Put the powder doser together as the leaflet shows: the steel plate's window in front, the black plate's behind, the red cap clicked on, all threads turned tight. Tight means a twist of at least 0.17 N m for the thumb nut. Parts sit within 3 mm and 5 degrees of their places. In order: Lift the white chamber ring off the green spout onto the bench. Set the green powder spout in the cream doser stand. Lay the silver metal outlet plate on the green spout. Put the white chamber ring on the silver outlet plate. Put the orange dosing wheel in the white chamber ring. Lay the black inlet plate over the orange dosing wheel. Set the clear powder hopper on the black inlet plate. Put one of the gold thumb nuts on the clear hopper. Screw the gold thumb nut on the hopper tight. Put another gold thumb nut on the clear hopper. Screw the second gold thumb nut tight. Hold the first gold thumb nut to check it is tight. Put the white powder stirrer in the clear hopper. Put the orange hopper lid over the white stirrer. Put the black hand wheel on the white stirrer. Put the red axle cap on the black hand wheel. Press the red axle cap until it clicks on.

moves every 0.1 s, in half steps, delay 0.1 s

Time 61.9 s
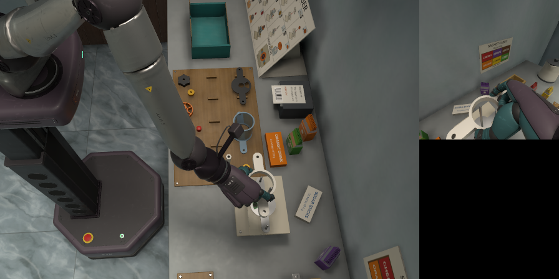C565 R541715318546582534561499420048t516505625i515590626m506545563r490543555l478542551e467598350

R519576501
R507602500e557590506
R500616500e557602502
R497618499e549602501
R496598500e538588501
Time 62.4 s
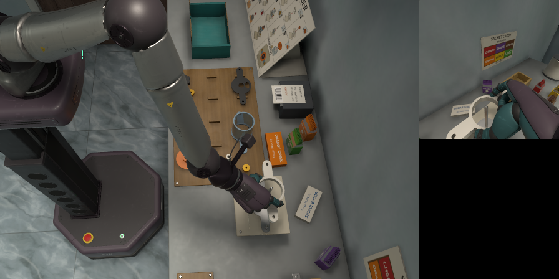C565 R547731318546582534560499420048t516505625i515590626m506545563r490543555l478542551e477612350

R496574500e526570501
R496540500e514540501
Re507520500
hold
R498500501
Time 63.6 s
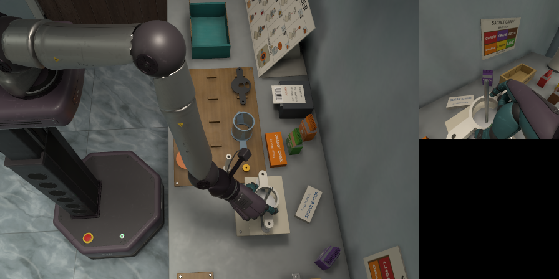C565 R547747318546582534561499421048t515505625i515590626m506545563r490543555l478542551e482627349

R498520501
R497530502
R498540501
R498544501
R497538499
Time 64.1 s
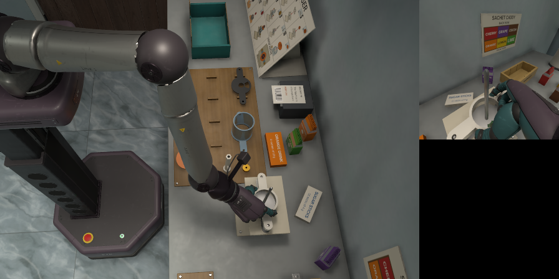C565 R547753318546582534561499421048t515505624i515590626m506545563r490543555l478542551e484633349

R497522499
R497510499t501513500i501486500
Rt500504500i500495500
Rt500499500i500501500
R498498501t500497500i500503500
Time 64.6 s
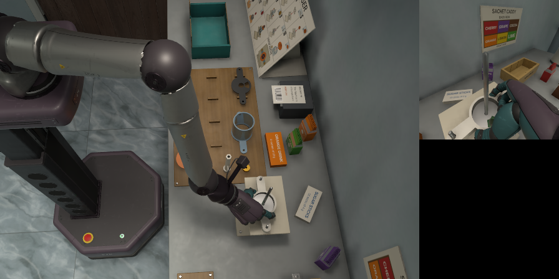C565 R547759318546582534561499420050t515503624i515591626m506545563r490543555l478542551e484637348

Rt500495500i500505500
Rt500493500i500507500m500499505r500498504l500498504
Rt500495500i500503500m500498507l500499503
Ri500501500m500499508r500498507l501498506
Rm500499507
Rr500500503l500500503
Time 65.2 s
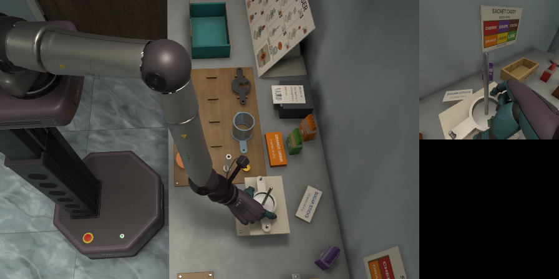C565 R547758318546582534561499420059t515496624i515597626m506544570r490541561l478540555e484637348

Rm500500503r500500502l500500502
Rr500500502l500500502
hold
Rr500500502
R496496500
R487482498502498499500r500499501l501499501e496484498
R474464499503496498500e493468495
R449454511504492495500e488454491
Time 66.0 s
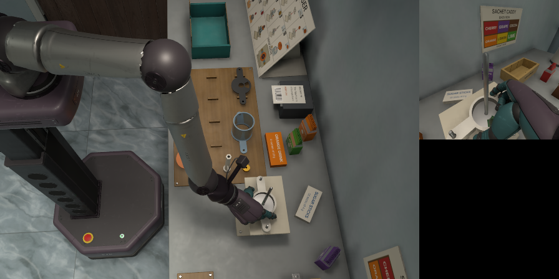C565 R547758318546582534561499421059t515496624i515597626m506544574r490541566l478539559e484637348

R424456528506490494500e487452494
R407470552506490494500e490464499
R400486567506488494500t500506500i500495500e496480505
R401500581506488494500t500512500i500489500e502498511
R402510587508488493500t500512500i500489500
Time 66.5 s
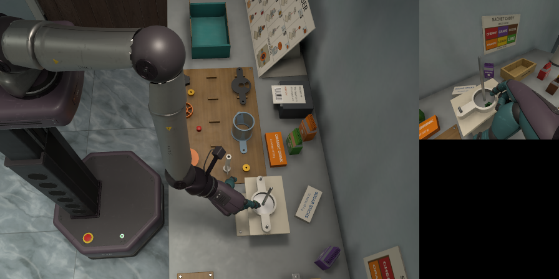C565 R532750325547579540566499424058t515497624i515596626m506544574r490540566l479539560e482628348

R407516591508488493500t500511500i500490500
R411518593508490493500t500511500i500490500
R415520596508490493500t500511500i500490500
R418522598506490494500t500510500i500489500
R419524600506488494500t500509500i500494500e516560523
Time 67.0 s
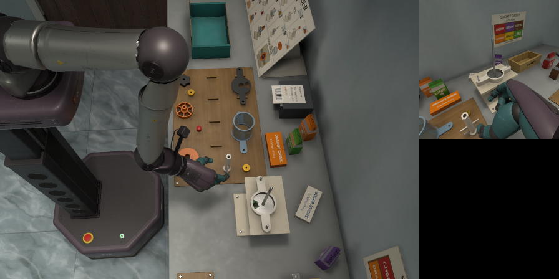C565 R514753342547575546571499430034t515514625i515580626m506544574r490540566l479539560e484633351

R422526601506490494500t500507500i500494500e517564529
R426526603508490493500t500503500i500496500e515574533
R430528606506490494500t500500499i500496499
R432528606506490494500t500506499i500491498m500500499r500500499l500501499
R435530607507490496500t500501500i500499500m500500501r499500500l500501500
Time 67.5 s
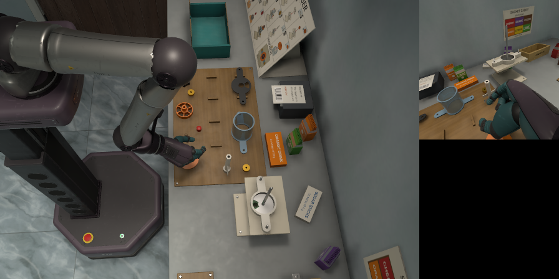C565 R496758367546571554576499435018t515524624i515569626m506544574r490540566l479539560e487646357

R438530608509490495500
R443532609509490495500m500500501r500500501
R448534606506490494500
R454536601505490497500l500499500e489574557
R464532581505492497500
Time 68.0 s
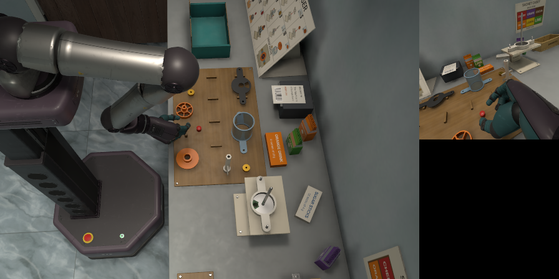C565 R484765390545566560581499441016t515525624i515568626m507543575r490540566l479540560e488664365

R477526560
R487516533
R495508515
hold
hold
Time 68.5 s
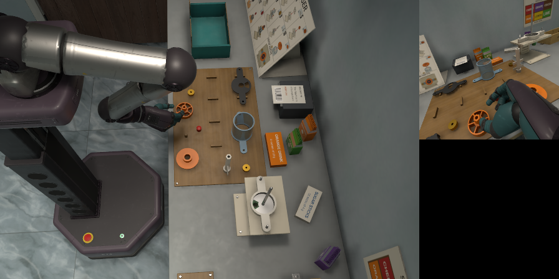C565 R479770403543564563583499444016t515525624i515568626m507543575r490540566l478539560e486673373

hold
hold
hold
R500498496
hold
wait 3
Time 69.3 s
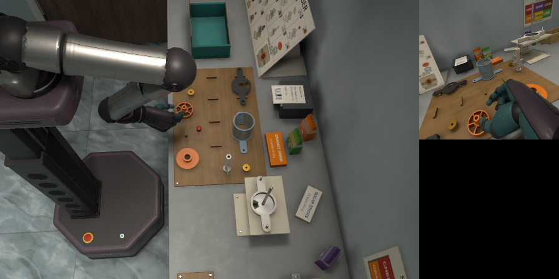C565 R479770403543564563583499444016t515525624i515568626m507543575r490540566l478539560e486673372

R507510512
R515524526500498500500
R522540538
R522548538
R518548531
R513542522
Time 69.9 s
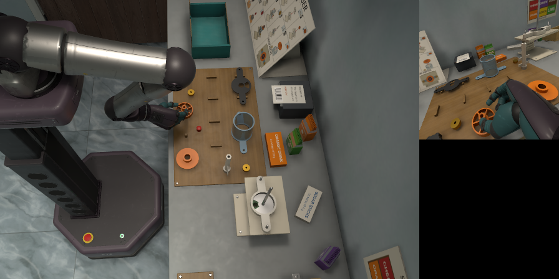C565 R482776408543564564583499445016t515525624i515568626m507543575r490540566l478539560e485676375

R507526512
R502512503
hold
Rt500505500i500494500
hold
